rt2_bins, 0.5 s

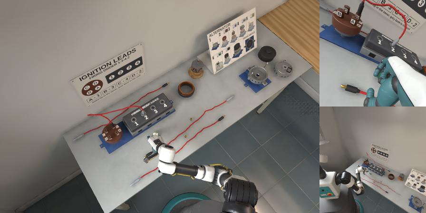R 409 -375 79, 11 6 -99, 64 -77 3, 18, tips 17 23 106, 17 70 108, 7 44 74, -10 40 66, -22 39 59. Base. Camera 272 -46 1374, 11 -41 -90, -97 -25 -1

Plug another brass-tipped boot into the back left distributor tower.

0 132 138 109 126 138 154 206 128 128 128 128 128 128 128 128 128 128 128 128 128 128 128 128 128 128
